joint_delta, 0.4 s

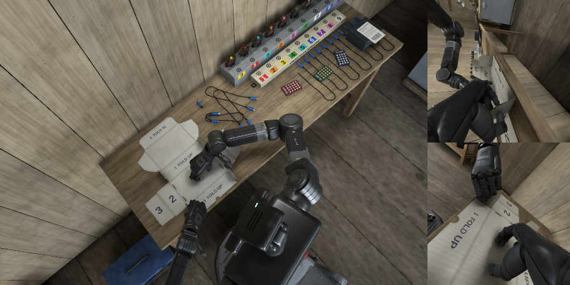R joints 46 49 -58 107 77 -59 -28, 420 -137 18, 1 0 -100, 30 95 0, 46, tips 15 16 125, 23 78 126, 6 76 125, -10 40 66, -21 39 59. L joints 35 42 -68 128 27 -44 -35, 365 15 30, 69 -15 -71, 19 98 -2, 6, tips 17 -31 106, 18 -60 108, 6 -44 74, -10 -40 66, -22 -39 60. Torso joints 284. Base. Camera 6 135 1484, 29 -26 -92, -81 -59 -9

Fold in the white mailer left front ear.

R488500494492495509492484t504506500i499493499m500501500r500500500l500500500 L501500501499501501500496t500500500i501508500m500500500r500500501l500500500 B500500500
